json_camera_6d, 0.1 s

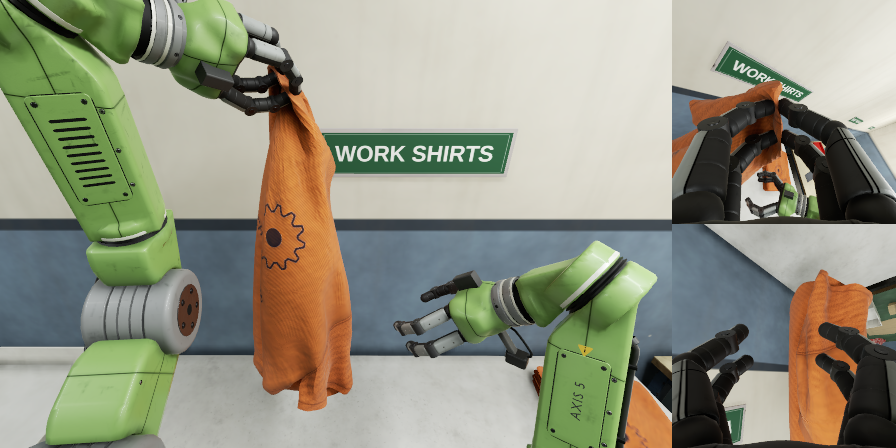R 142 161 519, -53 38 76, -67 36 -65, 69, tips 19 -43 147, 18 43 146, -18 43 146, -18 -43 146. L -68 -193 412, 59 -11 80, 67 -48 -56, 0, tips 19 0 146, 18 -16 145, -18 -13 145, -18 2 147. Base. Head 0 26. Camera 859, 0 -90 -44
{"right": {"position": [0.142, 0.161, 0.519], "rotation": [0.523, 0.850, -0.062, -0.669, 0.364, -0.648], "gripper": 0.069, "thumb": [0.019, -0.043, 0.147], "index": [0.018, 0.043, 0.146], "middle": [-0.018, 0.043, 0.146], "ring": [-0.018, -0.043, 0.146]}, "left": {"position": [-0.068, -0.193, 0.412], "rotation": [-0.446, -0.868, 0.217, 0.670, -0.485, -0.562], "gripper": 0.000, "thumb": [0.019, 0.000, 0.146], "index": [0.018, -0.016, 0.145], "middle": [-0.018, -0.013, 0.145], "ring": [-0.018, 0.002, 0.147]}, "base": [0.000, 0.000, 0.000], "head": [-0.001, 0.451]}

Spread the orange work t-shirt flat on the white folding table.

{"right": {"position": [0.135, 0.126, 0.505], "rotation": [0.480, 0.877, -0.018, -0.648, 0.340, -0.682], "gripper": 0.070, "thumb": [0.019, -0.043, 0.147], "index": [0.018, 0.043, 0.146], "middle": [-0.018, 0.043, 0.146], "ring": [-0.018, -0.043, 0.146]}, "left": {"position": [-0.067, -0.192, 0.411], "rotation": [-0.438, -0.871, 0.224, 0.666, -0.481, -0.571], "gripper": 0.000, "thumb": [0.019, -0.031, 0.123], "index": [0.018, 0.027, 0.118], "middle": [-0.018, 0.030, 0.116], "ring": [-0.018, -0.040, 0.111]}, "base": [0.000, 0.000, 0.000], "head": [-0.001, 0.452]}
